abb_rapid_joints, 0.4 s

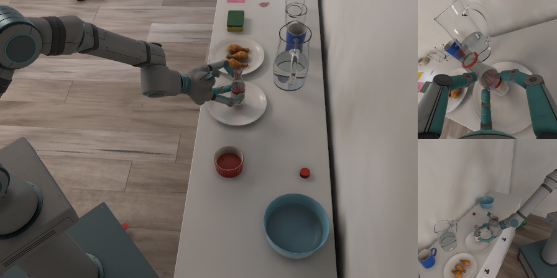R joints -6 24 21 92 50 -24 114, 763 -57 891, 84 -22 -50, -54 -36 -76, 47, tips 0 -32 177, 34 23 179, -25 10 176. Camera 190 -746 1868, 32 48 -81, 78 -62 -7
MoveAbsJ [-5.7,23.6,21.5,92.2,49.6,-23.7,114.2], vmax, fine, tool0;
g_MoveTo 46.8;
Set_thumb [0.0,-32.0,177.4];
Set_index [34.3,22.7,179.1];
Set_middle [-24.7,9.6,175.7];

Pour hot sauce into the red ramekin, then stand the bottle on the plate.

MoveAbsJ [-5.6,23.5,21.5,92.3,49.4,-23.6,114.2], vmax, fine, tool0;
g_MoveTo 32.3;
Set_thumb [0.0,-23.9,174.2];
Set_index [18.3,8.7,171.1];
Set_middle [-16.0,11.1,172.7];
